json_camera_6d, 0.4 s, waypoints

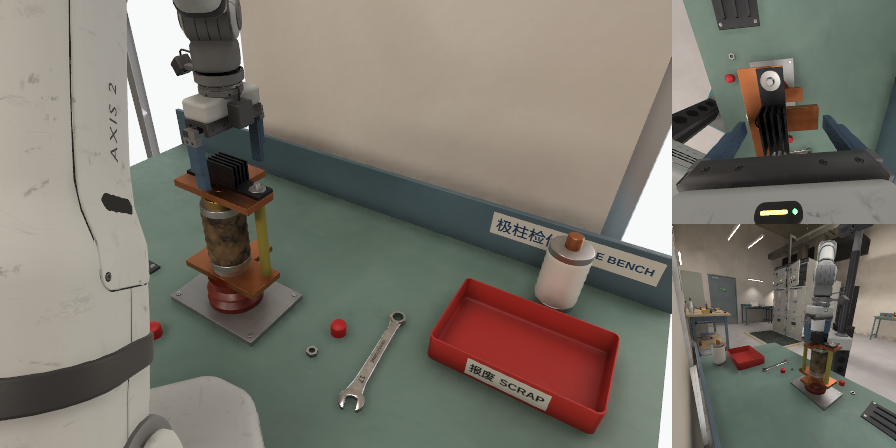R -164 -90 726, 0 83 56, 56 -46 69, 110. Base. Camera 594, 0 -83 -56
{"arm": {"position": [-0.164, -0.090, 0.726], "rotation": [-0.831, -0.309, 0.462, 0.556, -0.465, 0.689], "gripper": 0.110}, "base": [0.000, 0.000, 0.000]}

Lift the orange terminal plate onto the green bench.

{"arm": {"position": [-0.164, -0.073, 0.735], "rotation": [-0.831, -0.313, 0.460, 0.556, -0.462, 0.691], "gripper": 0.110}, "base": [0.000, 0.000, 0.000]}
